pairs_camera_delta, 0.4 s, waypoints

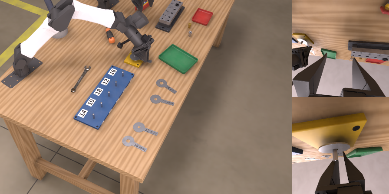R -2 -182 1657, 62 66 42, 36 -72 60, 17. L -2 -453 1749, 37 84 40, 66 -54 53, 75. Camera 1238, 5 -60 -80

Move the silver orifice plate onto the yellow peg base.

R: position x=+0 y=+6 z=+8 rotation rx=+0.1 ry=+0.2 rz=-0.1 grip=-10 | L: position x=+0 y=+0 z=+0
